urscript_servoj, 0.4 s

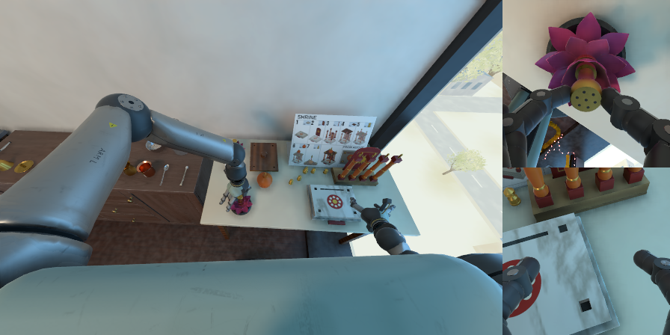R joints -41 64 -18 105 32 -25 157, 402 -530 114, 77 -28 -57, -34 -94 1, 83, tips 0 -51 145, 23 102 129, 0 50 147, -23 102 129. L joints 87 7 -130 91 -50 -4 -63, 457 40 108, 0 0 -100, 54 -84 0, 22, tips 0 20 144, 23 -87 141, 0 -19 146, -23 -79 145. Torso joints 922. Base. Camera 124 -5 837, 56 -2 -83, -3 -100 0
servoj([-0.7161, 1.1196, -0.3141, 1.8283, 0.5573, -0.4425, 2.7356]) # right
rq_move(86) # right
set_thumb([0.000, -0.051, 0.145]) # right
set_index([0.023, 0.102, 0.129]) # right
set_middle([0.000, 0.050, 0.147]) # right
set_ring([-0.023, 0.102, 0.129]) # right
servoj([1.5219, 0.1251, -2.2610, 1.5940, -0.8708, -0.0666, -1.1035]) # left
rq_move(211) # left
set_thumb([0.000, 0.020, 0.144]) # left
set_index([0.023, -0.087, 0.141]) # left
set_middle([0.000, -0.019, 0.146]) # left
set_ring([-0.023, -0.079, 0.145]) # left
set_torso([0.922])
set_base([0.000, 0.000, 0.0000])

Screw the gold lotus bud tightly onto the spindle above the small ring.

servoj([-0.7123, 1.1167, -0.3161, 1.8248, 0.5552, -0.4406, 2.7348]) # right
rq_move(85) # right
set_ring([-0.023, 0.103, 0.129]) # right
servoj([1.5239, 0.1200, -2.2724, 1.5950, -0.8558, -0.0746, -2.0414]) # left
rq_move(241) # left
set_thumb([0.000, 0.001, 0.136]) # left
set_index([0.023, -0.089, 0.140]) # left
set_middle([0.000, 0.012, 0.131]) # left
